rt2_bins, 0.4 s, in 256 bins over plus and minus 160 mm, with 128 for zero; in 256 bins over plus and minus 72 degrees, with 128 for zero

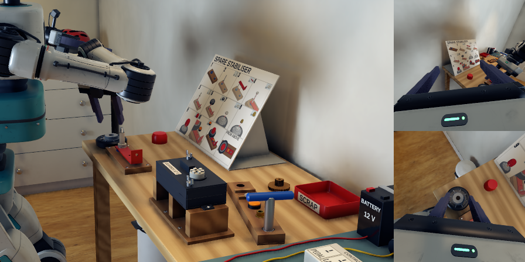R 336 150 90, 24 40 -88, 86 -50 0, 59. L 335 410 270, 80 -57 -17, -53 -81 24, 128. Base. Camera 122 -1586 560, 26 92 -28, 96 -27 2

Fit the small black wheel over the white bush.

0 128 129 124 128 128 128 138 128 128 128 128 128 128 0 128 128 128
